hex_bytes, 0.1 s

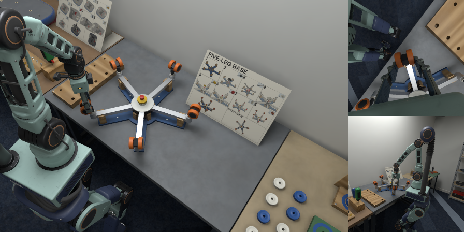R -347 934 746, 0 100 0, -28 0 96, 52. Base. Camera 1091, 3 80 59, 100 -4 0

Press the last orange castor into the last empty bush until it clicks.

8018027DA800800800B0A800800800
